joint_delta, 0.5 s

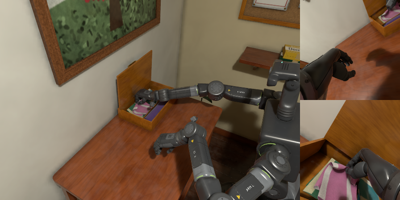R joints 98 -2 -122 24 55 -24 71, 852 -76 58, 50 0 -87, 87 0 50, 0, tips 14 35 125, 19 49 125, 4 50 125, -13 48 122, -27 49 110. L joints 117 67 -93 127 63 -80 69, 491 271 152, 11 1 -99, -98 -14 -11, 23, tips 15 -28 125, 21 -66 125, 4 -66 125, -12 -66 121, -28 -68 109. Torso joints 184. Camera 237 894 982, 37 -69 -62, -88 -47 0

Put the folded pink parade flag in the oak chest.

R494495498489492507508500t504525490i500487495m500495498r500499499l500500500 L500500500500500500500499t500500500i500500500m500500500r500500501l500500501
